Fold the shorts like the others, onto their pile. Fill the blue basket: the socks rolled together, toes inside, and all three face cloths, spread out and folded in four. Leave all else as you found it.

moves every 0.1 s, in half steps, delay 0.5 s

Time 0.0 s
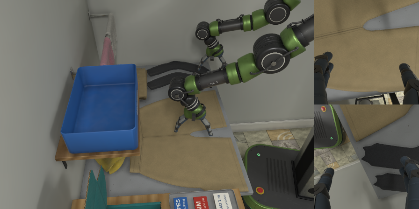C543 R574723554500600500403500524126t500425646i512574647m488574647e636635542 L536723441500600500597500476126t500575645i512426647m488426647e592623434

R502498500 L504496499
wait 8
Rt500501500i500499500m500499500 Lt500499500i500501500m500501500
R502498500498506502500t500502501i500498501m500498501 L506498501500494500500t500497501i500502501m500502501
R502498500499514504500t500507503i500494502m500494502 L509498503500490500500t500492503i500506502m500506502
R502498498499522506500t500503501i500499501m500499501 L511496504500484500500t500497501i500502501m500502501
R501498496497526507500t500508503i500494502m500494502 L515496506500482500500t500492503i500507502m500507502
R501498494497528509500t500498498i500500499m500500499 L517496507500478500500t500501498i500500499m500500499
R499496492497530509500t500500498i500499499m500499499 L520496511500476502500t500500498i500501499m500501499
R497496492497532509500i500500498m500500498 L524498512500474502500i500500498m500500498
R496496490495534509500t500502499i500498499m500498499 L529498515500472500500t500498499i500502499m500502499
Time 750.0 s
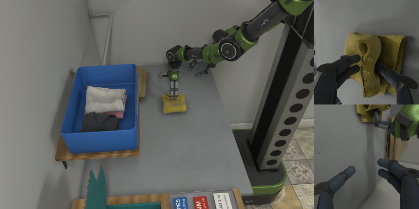C543 R550731561424565496436424497043t500469646i512530647m488530647e662652577 L518744520496577436494564577026t500522645i512480646m488480646e579650492

L498486536516502501500t500503500
L500480532520502501500t500503500i500496500m500496500
L502470526526504502500
L501462518528504502500t500502500i500496500m500496500
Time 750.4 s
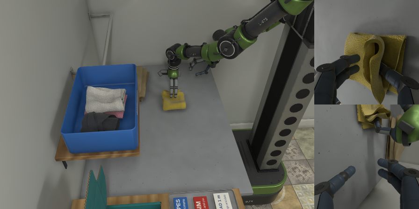C543 R550731561424565496436424497043t500469646i512530647m488530647e662652577 L517743526496579439494561579028t500524645i512479646m488479646e577648495

L502456494534504502500
L504448470538502504500t500503500i500496500m500496500
L506442438542502503500
L509436413544502503500t500504500i500496500m500496500
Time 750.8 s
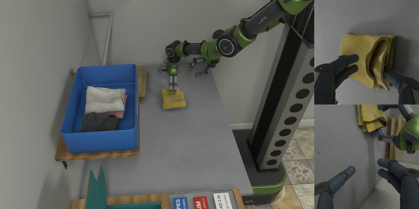C543 R550731561424565496436424497043t500469646i512530647m488530647e662652577 L517741532495584446494554584035t500527645i512475646m488475646e579650493

L510436397544502503500
L511440393542502503500t500504500i500496500m500496500
L510452407538502504500
L508464427532502504500
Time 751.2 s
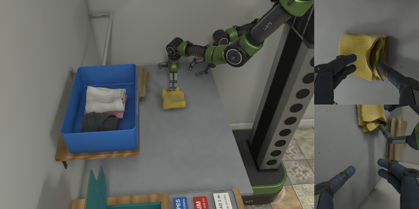C543 R550731561424565496436424497043t500469646i512530647m488530647e662652577 L517735532493593463495536593041t500530645i512472646m488471646e589658481

L505478456522500503500
hold
hold
hold
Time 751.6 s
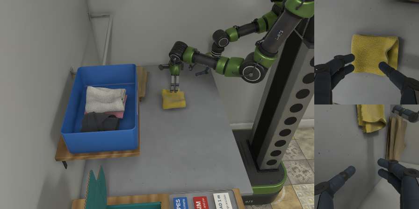C543 R550731561424564496436424497043t500469646i512530647m488530647e662652577 L518725517491599487496513599049t500534645i512468646m488468646e602664466

hold
L502512496504500500500
L502526492510498497500t500499500i500501500m500501500
L501546488518496495500t500500501i500500501
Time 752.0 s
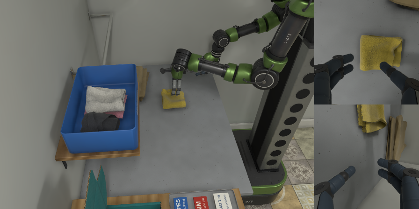C543 R550731561424564496436424497043t500469646i512530647m488530647e662652577 L518721510489599500496500600051t500535645i512467646m488466646e606665463

L501562486520496495500t500499500i500501500
L501570486520496495500
L501570488518496495500
L502562492514498497500
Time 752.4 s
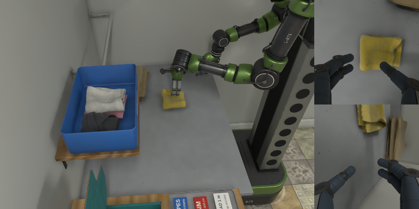C543 R550731561424564496436424497043t500469646i512530647m488530647e662652577 L518723510490599501496498600051t500535645i512467646m488466646e606665462

L502554496i500499500
L500546498
L500540500
L500536502
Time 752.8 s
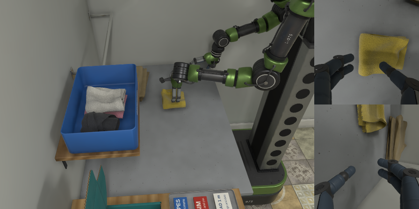C543 R550731561424565496436424497043t500469646i512530647m488530647e662652577 L518733508493599512493488599049t500534645i512468647m488467646e606665462

L502534502
L502530504
L502524504
Lt500501500
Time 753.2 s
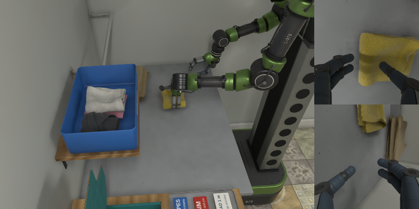C543 R550731561424565496436424497043t500469646i512530647m488530647e662652577 L518742508493599515493484598049t500534645i512467646m488467646e603664462

L502508502t500500501
L502504504t500497500i500503500m500503500
L500504506502500500500t500492499i500507499m500506500
L500504506504500500500t500485496i500513498m500512498
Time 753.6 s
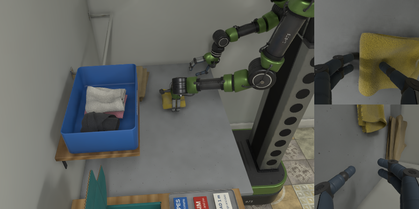C543 R550731561424565496436424497043t500469646i512530647m488530647e662652577 L518747508493599515493484599049t500533645i512467646m488467646e602664462

L500504506t500483495i500513497m500513497
L502504504504500500500t500483495i500513497m500514497
L502502504504500500500t500491499i500507499m500507499
L502502504506500500500i500505500m500505500
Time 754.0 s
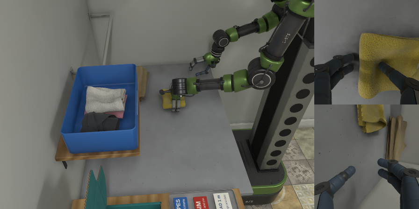C543 R551731561424564496436424497043t500469646i512530647m488530647e662652577 L518747509493599516493484598044t500530645i512469646m488469646e601664463

L502502504506500502500t500498501
L502502506508500502500t500499501i500502501m500502501
Lt500498501m500503501
L502504506508500500500t500498500i500503500
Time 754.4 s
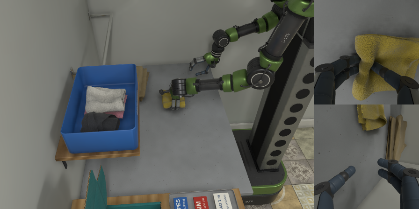C543 R550731561424564496436424497043t500469646i512530647m488530647e662652577 L518747510493598518493481598015t500515641i512483644m488483643e601664463

L502504506508500500500t500496499i500505499m500505499
L502504506510500499500t500494498i500507498m500507498
L502504506512500501500t500492497i500508497m500509497
L502504506512500501500t500487495i500512496m500512496
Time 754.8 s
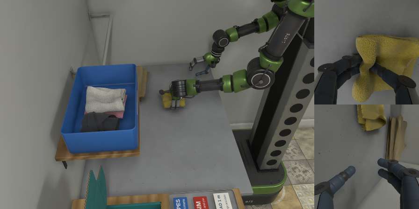C543 R550731561424564496436424497043t500469646i512530647m488530647e662652577 L518747511492597522493478597013t500514642i512484645m488483645e601664462

L502502506512500501500
hold
Li500510497
Lt500489496i500509497
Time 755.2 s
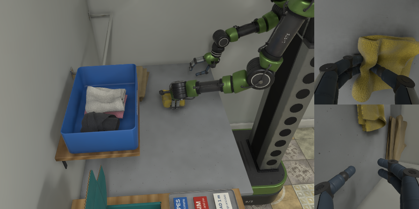C543 R550731561424564496436424497043t500469646i512530647m488530647e662652577 L518747512492596527493473596010t500512642i512486644m488485645e600664462

Lt500487494i500511496m500511496
Lt500484492i500513495m500514495
Lt500483492i500514495
hold
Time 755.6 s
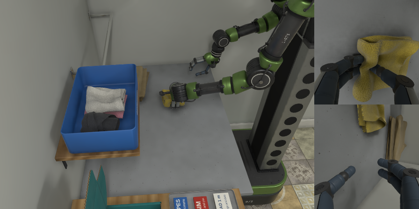C543 R550731561424564496436424497043t500469646i512530647m488530647e662652577 L518747512492594532493468594008t500511642i512487644m488487644e600664462

hold
hold
Lm500514494
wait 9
L502496504490500501500
L504488506478502503500
L505474512466502506500
L503462514460502508500i500514494
L501450514458502509500
L501442514461502510500t500484492
L503436512471500512500i500515494
